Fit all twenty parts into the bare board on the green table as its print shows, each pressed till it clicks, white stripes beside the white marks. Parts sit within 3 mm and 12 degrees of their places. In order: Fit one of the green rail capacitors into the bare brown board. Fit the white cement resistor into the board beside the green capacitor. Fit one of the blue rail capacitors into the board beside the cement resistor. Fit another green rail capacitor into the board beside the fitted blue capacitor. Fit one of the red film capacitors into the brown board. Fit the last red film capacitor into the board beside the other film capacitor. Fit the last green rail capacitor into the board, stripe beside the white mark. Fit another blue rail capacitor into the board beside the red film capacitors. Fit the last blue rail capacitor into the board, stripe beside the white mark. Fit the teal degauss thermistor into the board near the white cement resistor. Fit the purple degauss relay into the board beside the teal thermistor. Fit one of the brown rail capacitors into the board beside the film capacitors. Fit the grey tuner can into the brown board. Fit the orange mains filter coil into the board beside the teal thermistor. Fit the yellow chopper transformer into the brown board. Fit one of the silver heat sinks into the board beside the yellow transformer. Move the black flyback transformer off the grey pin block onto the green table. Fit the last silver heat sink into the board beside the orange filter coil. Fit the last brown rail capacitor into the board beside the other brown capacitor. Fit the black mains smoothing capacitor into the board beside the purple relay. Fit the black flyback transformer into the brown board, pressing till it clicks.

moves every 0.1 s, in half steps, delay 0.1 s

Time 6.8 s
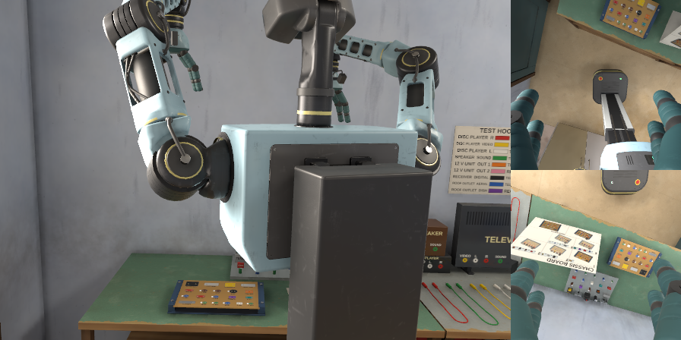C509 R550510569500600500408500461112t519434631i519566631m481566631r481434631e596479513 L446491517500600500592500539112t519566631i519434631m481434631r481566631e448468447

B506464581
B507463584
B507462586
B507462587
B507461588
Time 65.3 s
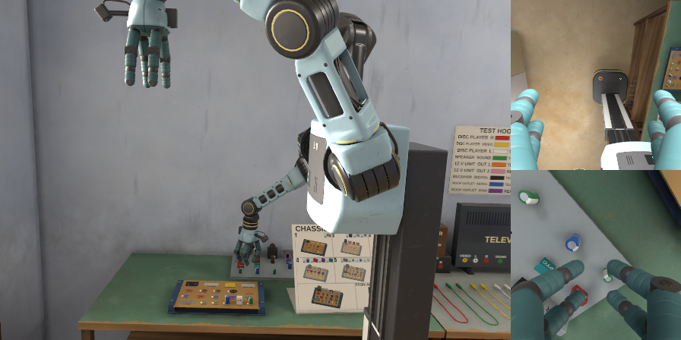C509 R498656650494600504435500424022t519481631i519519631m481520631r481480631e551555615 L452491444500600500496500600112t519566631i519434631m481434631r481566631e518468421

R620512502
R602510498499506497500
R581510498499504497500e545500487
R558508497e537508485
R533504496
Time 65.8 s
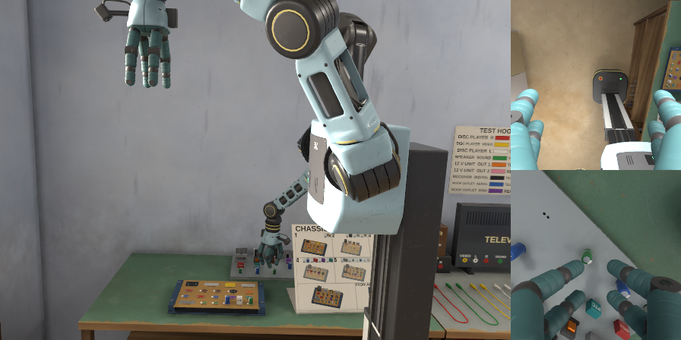C509 R519658651496600503431500428022t519481631i519519631m481520631r481480631e564551615 L453491444500600500496500600112t519566631i519434631m481434631r481566631e518468421

hold
hold
hold
hold
R495502504
R488508512
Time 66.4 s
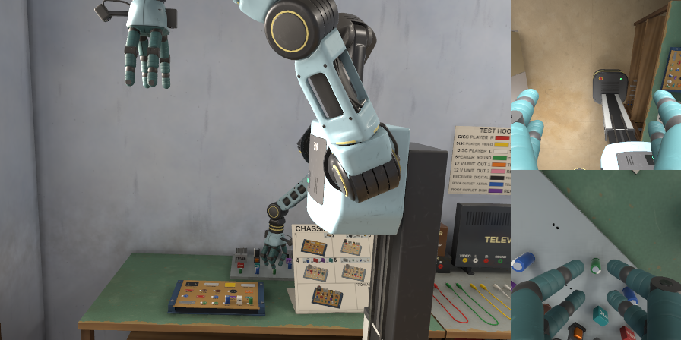C509 R522659651497600503431500428022t519481631i519519631m481520631r481480631e567552613 L452491444500600500496500600112t519566631i519434631m481434631r481566631e518469421

R487518513
R488526512
R494528506
R497524501
R501514498
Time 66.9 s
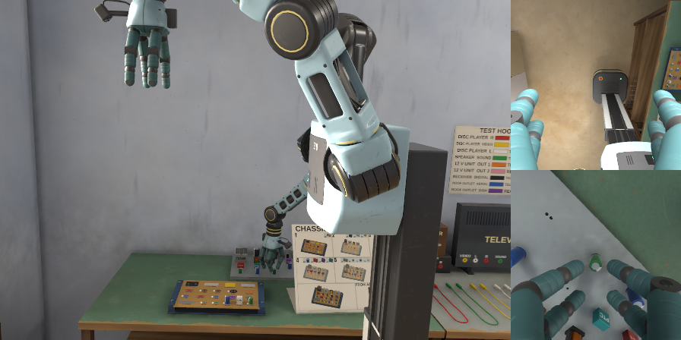C509 R520664654497600503431500428022t519481631i519519631m481520631r481480631e563556613 L452491444500600500496500600112t519566631i519434631m481434631r481566631e518469421

hold
hold
Rt500504500i500495500m500496500r500506500
hold
Rt500504500i500495500r500506499
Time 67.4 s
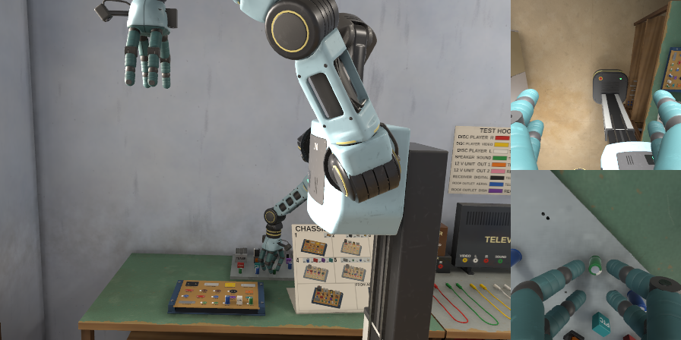C509 R520665653497600503431500428018t519483631i519517631m481518631r481483631e562558612 L452491444500600500496500600112t519566631i519434631m481434631r481566631e518469421

Rt500504500i500496500m500496500
Rm500496500r500502500
Rt500503499i500494498m500494498r500507498
Rt500509496i500484493m500486494r500516493
Rt500515493i500476487m500479489r500523488
hold
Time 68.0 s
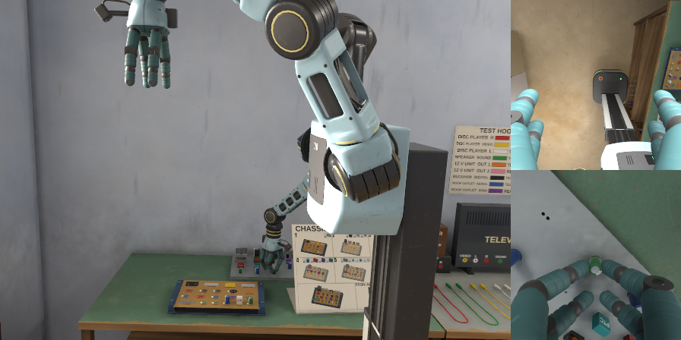C509 R520665653497600503431500428008t519487630i519512631m481509629r481493629e562558612 L452491444500600500496500600112t519566631i519434631m481434631r481566631e518469421

Rt500514493
hold
hold
R501486498
R498472499
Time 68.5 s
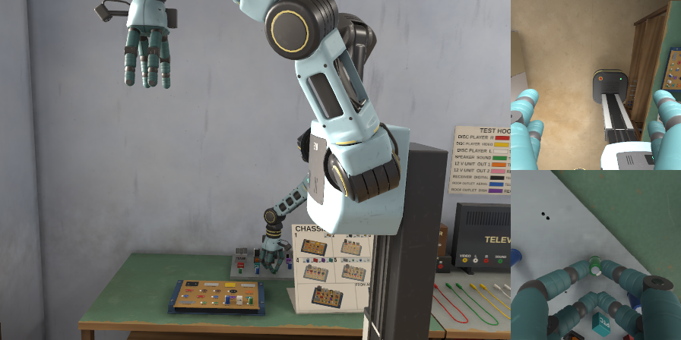C509 R520665653497600503431500428006t519488630i519511630m481507628r481496628e562558612 L452491444500600500496500600112t519566631i519434631m481434631r481566631e518469421

R479462492
R456458483
R425462469
R402466457
R389472444
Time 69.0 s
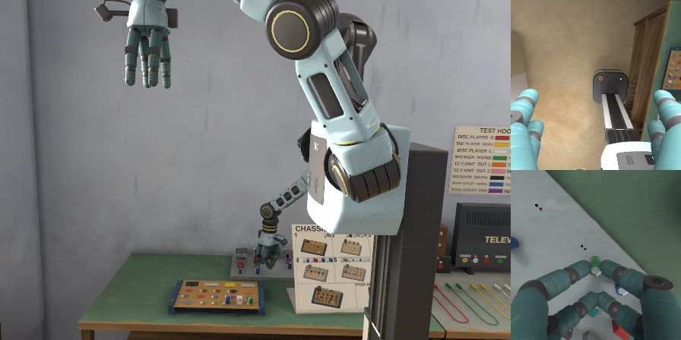C509 R514659651497600504431500428006t519488630i519511630m481507628r481496628e562553614 L453491444500600500496500600112t519566631i519434631m481434631r481566631e518469421

R383476434
R385478424
R390480415
R397482403
R407486395499502502500
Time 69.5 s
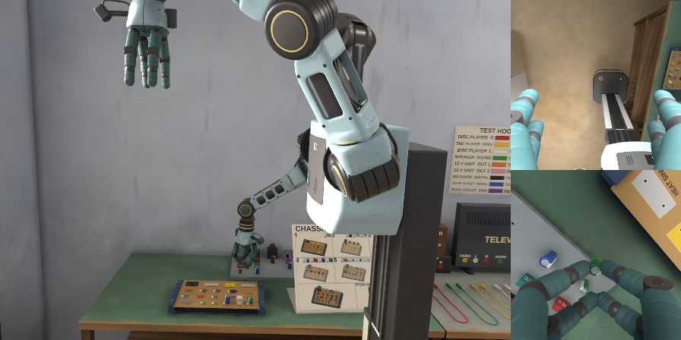C509 R491654638497600504431501428006t519488630i519511630m481507628r481496628e552554615 L452491444500600500496500600112t519566631i519434631m481434631r481566631e518469421

R418488385
R429490378
R440492371
R452494366
R463496363
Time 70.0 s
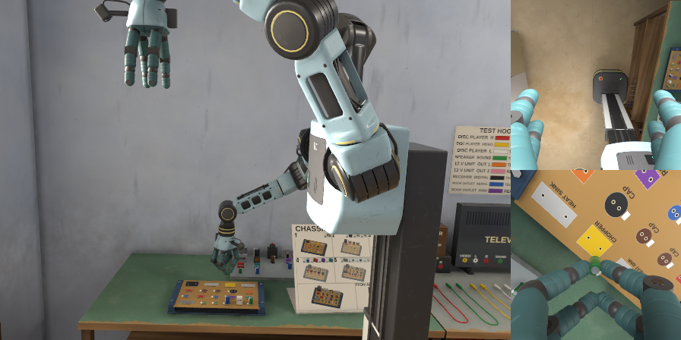C509 R475652615497600504430500429006t519488630i519511630m481507628r481496628e544562612 L452491444500600500496500600112t519566631i519434631m481434631r481566631e518468421

R475498363
R484502371
R492504385
R498508407
R503508429
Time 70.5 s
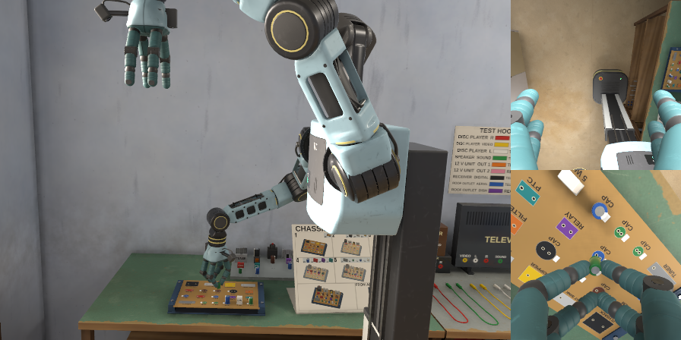C509 R469653591497600504430500429006t519488630i519511630m481507628r481496628e540571606 L452491444500600500496500600112t519566631i519434631m481434631r481566631e518468421

R503506457
hold
hold
R502500497
hold
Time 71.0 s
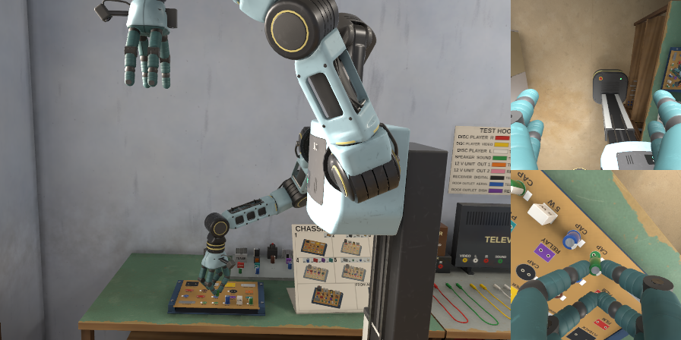C509 R469654580496600503430500428006t519488630i519511630m481507628r481496628e540574603 L452491444500600500496500600112t519566631i519434631m481434631r481566631e518468421

hold
R498508503498502503500
R495516509497502505500
R498524508
R500524504498500503500
R502518501
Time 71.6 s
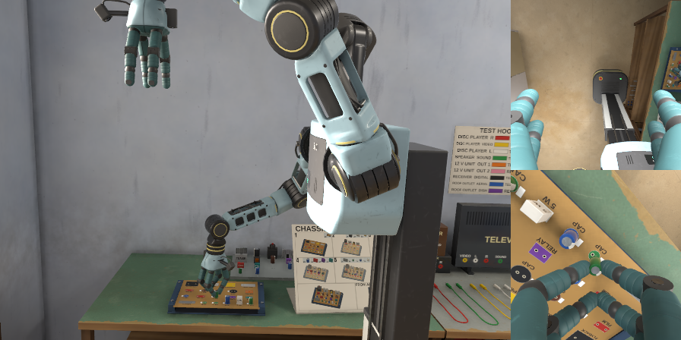C509 R469656580495600502429498429006t519488630i519511630m481507628r481496628e540575602 L452491444500600500496500600112t519566631i519434631m481434631r481566631e518468421

hold
hold
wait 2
R501500498
R501502498
R501506498
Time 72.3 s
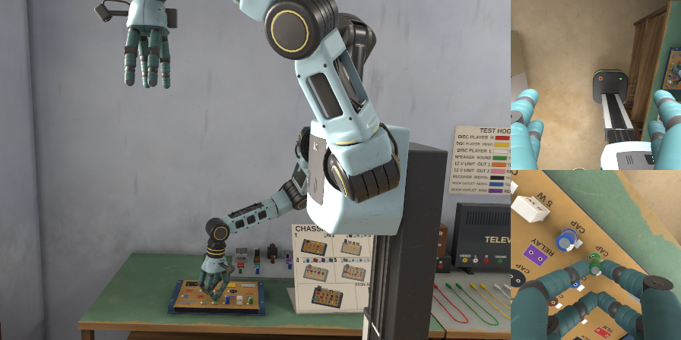C509 R469659581494600501430497429006t519488630i519511630m481507628r481496628e540576601 L452491444500600500496500600112t519566631i519434631m481434631r481566631e518468421

R501508498
R503510499
R503510499
R503512499
R503514499
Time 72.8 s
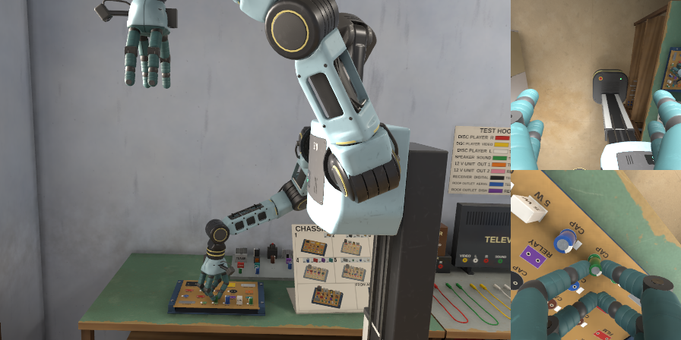C509 R468660581494600501430497429006t518488629i519511630m481507628r481496628e540576601 L453491444500600500496500600112t519566631i519434631m481434631r481566631e518468421

hold
hold
hold
hold
R503502499
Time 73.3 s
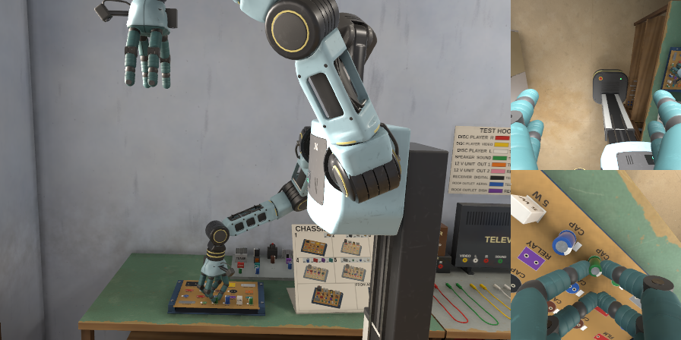C509 R468661581494600501430497429006t518488629i519511630m481507628r481496628e539577600 L453491444500600500496500600112t519566631i519434631m481434631r481566631e518468421

R501500498t500510496i500483491m500488494r500512493
R501498498t500503499i500494498m500496498r500504498
Rt500499500i500501500m500501500r500499500
R501498498t500497500i500503500m500503500r500497500
R503494499
R503482499
R502464501
R502442508500504500500t500500501i500503501m500504502r500493502
R505424519502506501500t500493502i500509501m500511503r500486503
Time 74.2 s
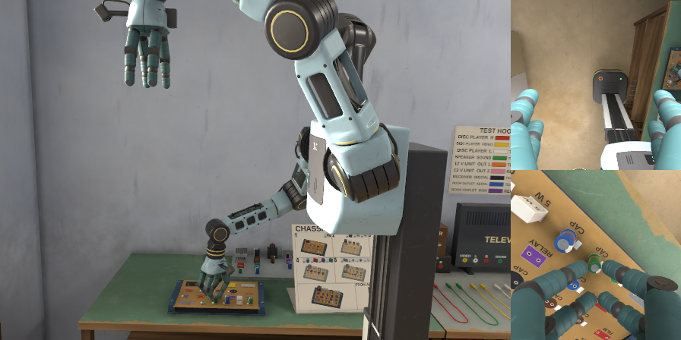C509 R468659581494600501430497429013t518485629i519514630m481510628r481493628e540576601 L452491444500600500496500600112t519566631i519434631m481434631r481566631e518468421

R509412547503512502500t500490501i500512501m500515503r500483503
R514410574503516502500t500491501r500487502
R521418601505520503500m500508501r500492501
R526428619505522503500t500497500m500504500
R532442629507522504500e535414542
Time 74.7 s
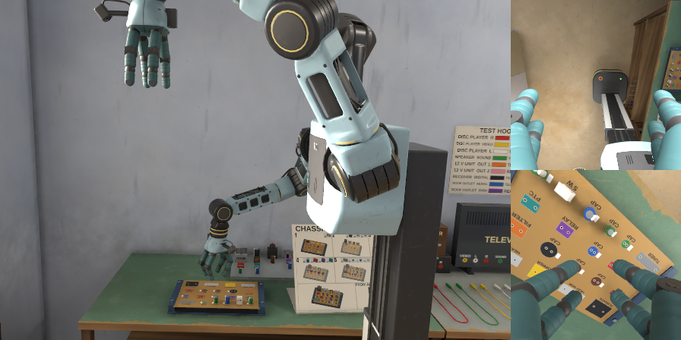C509 R470643591493600504424497435034t518475631i519525631m481524631r481476631e544564611 L452491444500600500496500600112t519566631i519434631m481434631r481566631e518468421

R540452631508522502500t500499500e541428529
R547464631508522502500r500499500e553454513
R557472630508522502500
R568480627508522502500
R581486626508522502500
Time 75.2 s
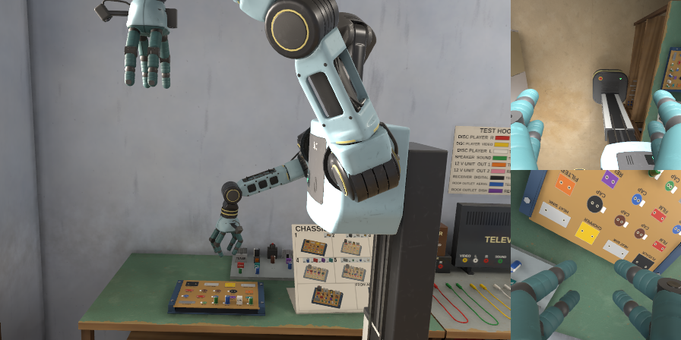C509 R477634618491599509415497447037t518473631i519526631m481526631r481474631e553551616 L452491444500600500496500600112t519566631i519434631m481434631r481566631e518468421

R591494620511522502500e575528468
R602500613511522502500e575544457
R611508602509522501500e572552447
R620516591510524499500e566554442
R627522579510524499500e561546441
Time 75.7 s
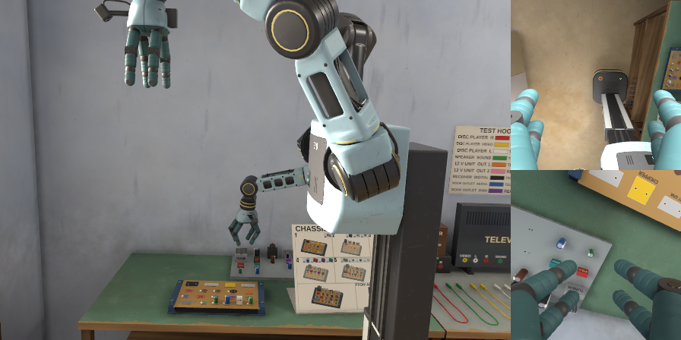C509 R494632642491598515408497460037t518473631i519526631m481526631r481474631e569556610 L452491444500600500496500600112t519566631i519434631m481434631r481566631e518468421

R634528569510524499500e557546436
R637534555507522500500e555534440
R641538545507522500500e548536436
R643544535507522500500e544534435
R641550526510524499500e540528438
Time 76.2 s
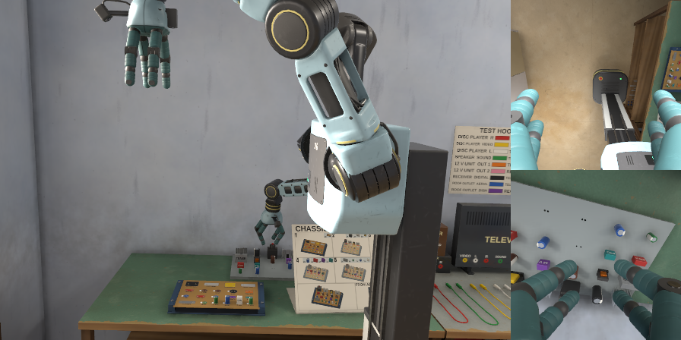C509 R519637658493598521403498475037t518473631i519526631m481526631r481474631e581564599 L452491444500600500496500600112t519566631i519434631m481434631r481566631e518468421

R639558518508524498500e535520446
R634564511508522498500
R619566504507520500500
R602568501507518500500
R575562499505516499500
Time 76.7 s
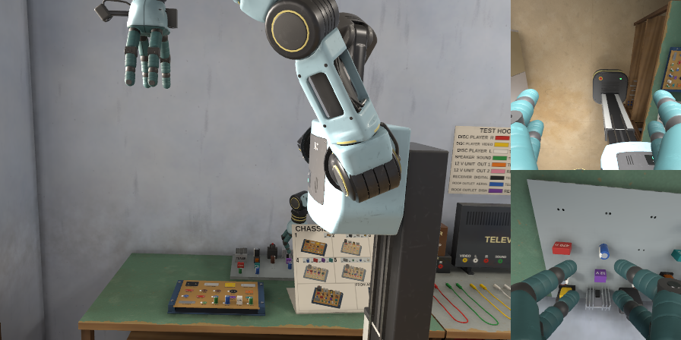C509 R546648663496596527400499490037t518473631i519526631m481526631r481474631e588568588 L452491444500600500496500600112t519566631i519434631m481434631r481566631e518468421

R553552497504512498500
R531534495
hold
hold
hold
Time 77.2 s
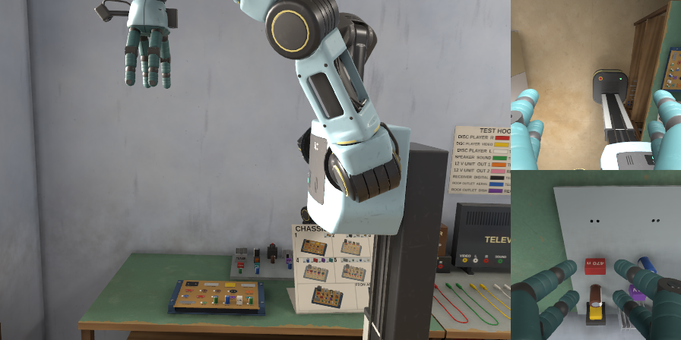C509 R557658663499596529400500498037t518473631i519526631m481526631r481474631e587571586 L452491445500600500496500600112t519566631i519434631m481434631r481566631e518468421

hold
R500500512
R502504524
R501512533
R503522534
R501526526
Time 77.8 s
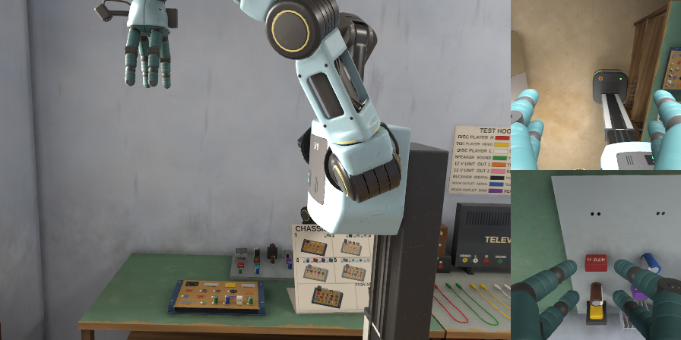C509 R557659665499596529400500498037t518473631i519526631m481526631r481474631e585571588 L453491444500600500496500600112t519566631i519434631m481434631r481566631e518468421

R502526513
R501518503
hold
hold
Rt500505500i500495500m500495500r500505500
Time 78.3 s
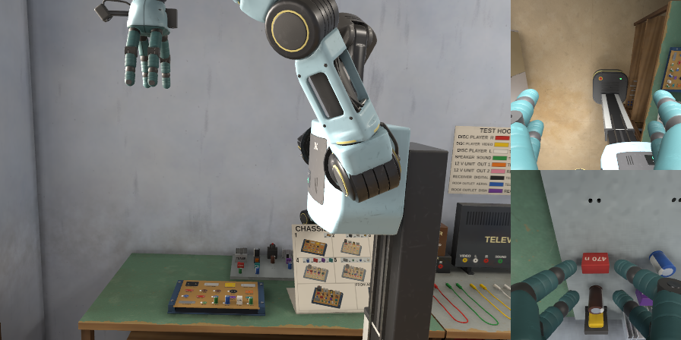C509 R557664670499596529400500498037t518473631i519526631m481526631r481474631e580573591 L452491444500600500496500600112t519566631i519434631m481434631r481566631e518468421

hold
Rt500505500i500495500r500505500
Rt500504499i500495499m500495499r500505499
Rt500514495i500479492m500479492r500521492
Rt500504499i500494499m500494499r500506499
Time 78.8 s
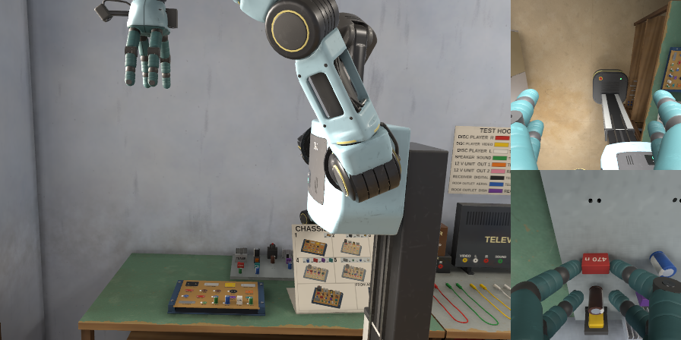C509 R557664670499596529400500498027t518479631i519521631m481522631r481479631e580573591 L452491444500600500496500600112t519566631i519434631m481434631r481566631e518468421

Rt500510497i500485495m500488496r500512496
Rt500515494i500476490m500487494r500514494
Rt500518493i500473487m500483491r500517491
Rt500528485i500459473m500474481r500527480
Rt500533480i500452462m500467472r500533471
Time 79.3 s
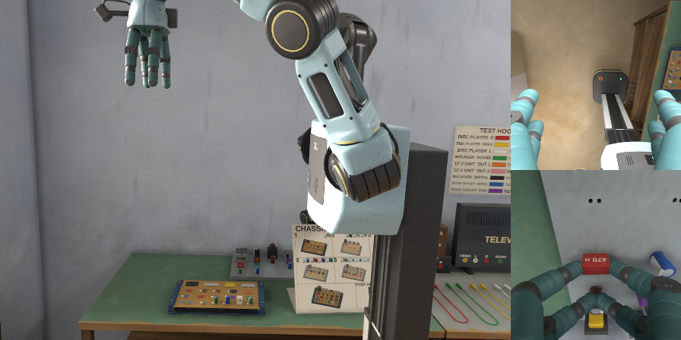C509 R557664670499596529400500498021t518482630i519519631m481506626r481495626e580573591 L452491444500600500496500600112t519566631i519434631m481434631r481566631e518468421

Rt500533479i500452461
Rt500534479i500451459m500466471r500533470
Rt500534480
Rm500467471
hold
hold
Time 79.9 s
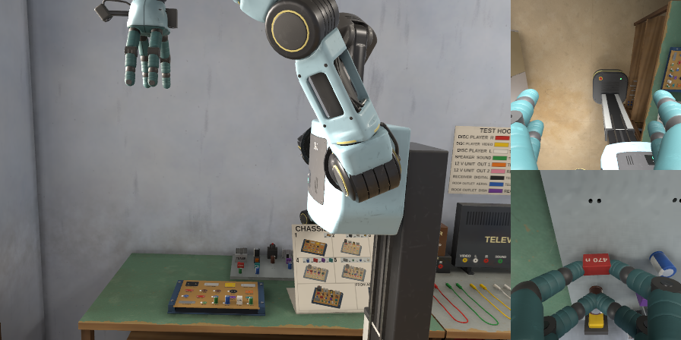C509 R557664670499596529400500498019t518483629i519519631m481505625r481496626e580573591 L452491444500600500496500600112t519566631i519434631m481434631r481566631e518468421

R502486497
R499472497
R484454495
R463444492
R432446485
R403454479
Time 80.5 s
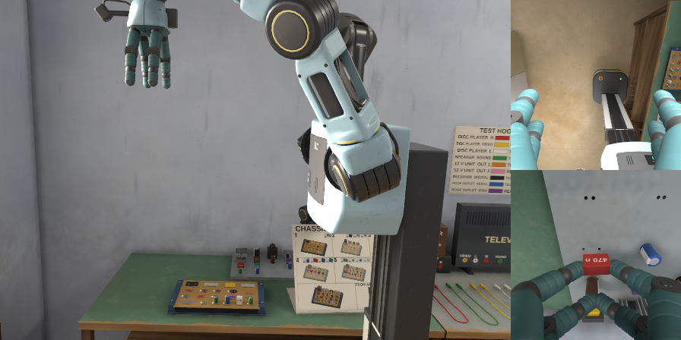C509 R554658669499596529400500498019t518483629i519519631m481505625r481496626e583571590 L453491444500600500496500600112t519566631i519434631m481434631r481566631e518468421

R382464471
R370472464
R365478456
R365484449
R368488444
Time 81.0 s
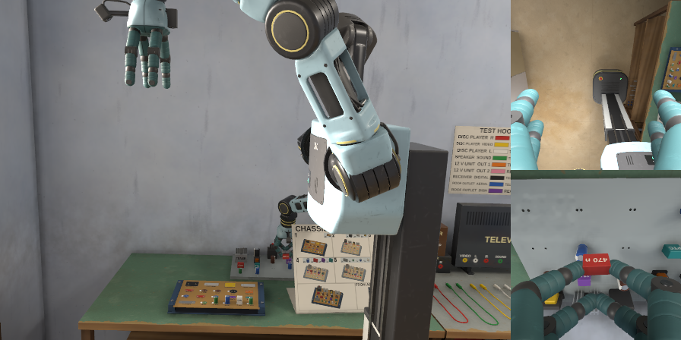C509 R535651664500596530400500498019t518483629i519519631m481505625r481496626e579573592 L452491445500600500496500600112t519566631i519434631m481434631r481566631e518468421

R371492439
R374494433
R376496427
R380498420
R386500415e433534487
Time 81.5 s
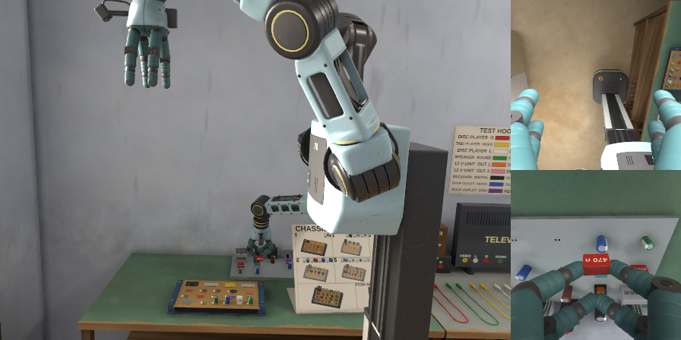C509 R505650650500596530400500498019t518483629i519519631m481505625r481496626e568578594 L452491444500600500496500600112t519566631i519434631m481434631r481566631e518468421

R390500408
R396502402t501533481i500450458
R400502395
R405504391
R409504387
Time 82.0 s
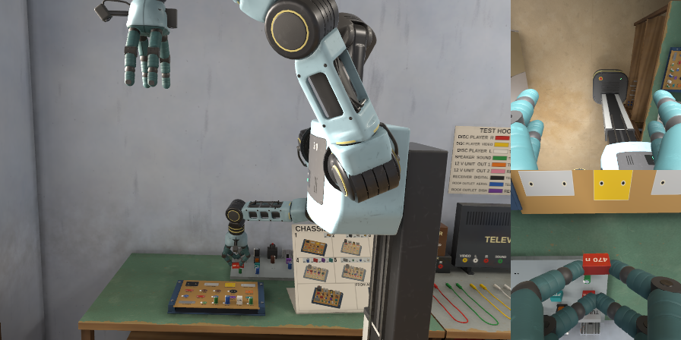C509 R483650632500595530400500498019t519483629i519519630m481505625r481496626e555584590 L452491444500600500496500600112t519566631i519434631m481434631r481566631e518468421

R414506383
R420506381
R427506381
R437504387
R447504398
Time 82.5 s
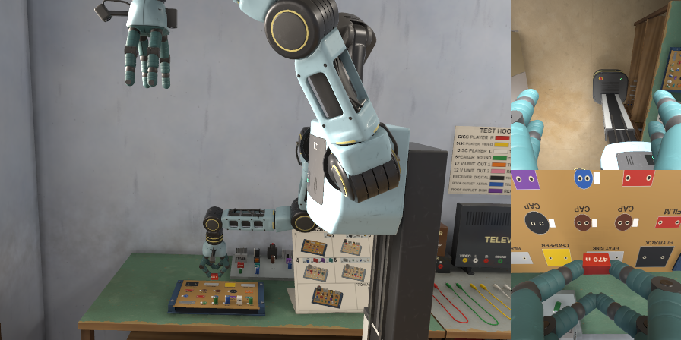C509 R466652608500595530400500498019t519483629i519519630m481505625r481496626e542589582 L452491444500600500496500600112t519566631i519434631m481434631r481566631e518468421

R459502417
R471502436
R483500459
hold
hold
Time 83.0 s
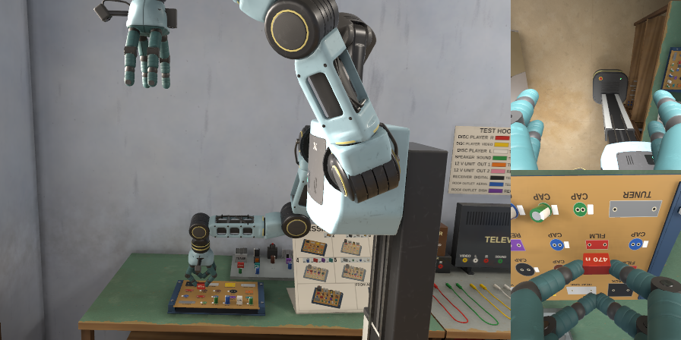C509 R458653592500596530400500498019t519483629i519519630m481505625r481496626e534592575 L452491444500600500496500600112t519566631i519434631m481434631r481566631e518468421

hold
R503498499
hold
R503504502502498501500
R504514509501494503500
R504522512t499533482i500450457
R504526509
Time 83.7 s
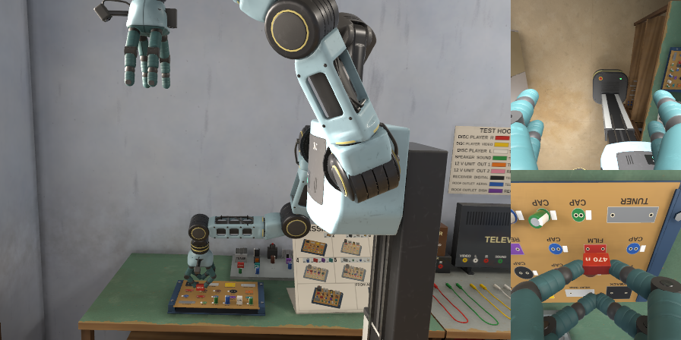C509 R457653591499596530400500498019t519483629i519519630m481505625r481496626e534592575 L452491444500600500496500600112t519566631i519434631m481434631r481566631e518468421

R502526504
R502520501
R501516498
R501512498
R503514499
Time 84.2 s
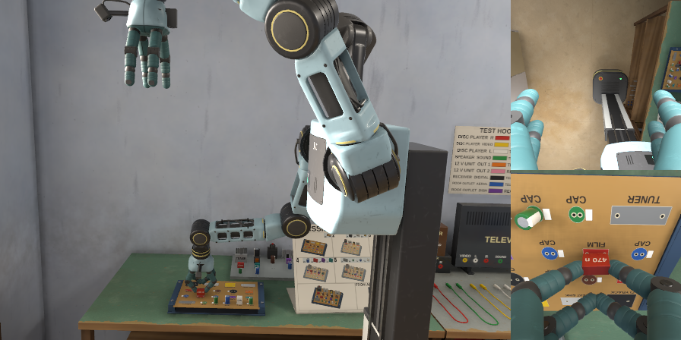C509 R458658593498596529400499496019t518482630i519518630m481505625r481496626e534592575 L452491444500600500496500600112t519566631i519434631m481434631r481566631e518468421

R502516501500498500500
R503518502
R503520502
R503518502
R503518502
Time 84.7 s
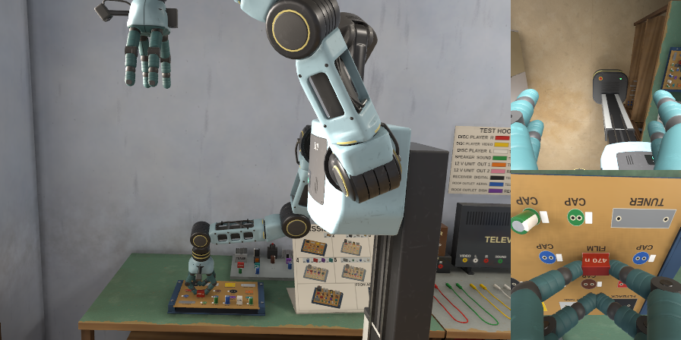C509 R458660593497596529400498495019t518482630i519518630m481505625r481496626e534592574 L453491444500600500496500600112t519566631i519434631m481434631r481566631e518468421

Rt500535478i500452460
hold
hold
R502508501
R501500498t500527486i500459474m500473480r500527479
R501498498t500510496i500484494m500490494r500510494
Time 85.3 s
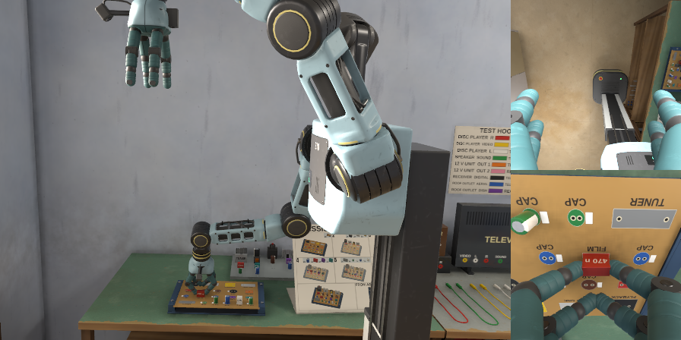C509 R458660593497596529400498495019t518483629i519518630m481505625r481496626e534592574 L453491444500600500496500600112t519566631i519434631m481434631r481566631e518468421

R501498498t500499500i500501500m500501500r500499500
R503498499t500497500i500503500m500503500r500497500
R503494499t500497500i500505500m500504500r500496500
R503482499
R505470503t500498500
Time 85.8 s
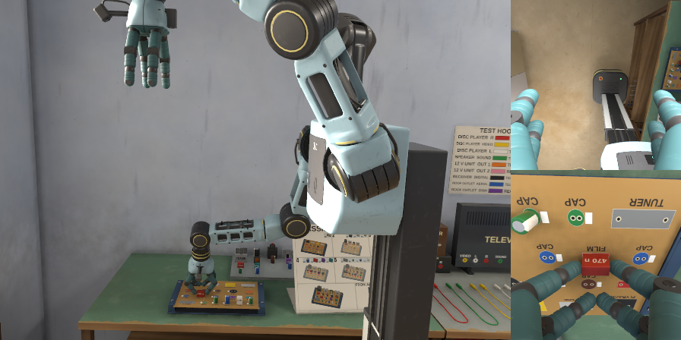C509 R458660592497596529400499495026t518479629i519521630m481508626r481492626e534592574 L452491444500600500496500600112t519566631i519434631m481434631r481566631e518468421

R513466522t500500501m500509503r500490503
R525472548502502501500t500497501i500503500m500513504r500486504
R540484578504502500500i500503501m500514504r500486504
R549492600t500497501
R557500614505502499500m500506502r500494502
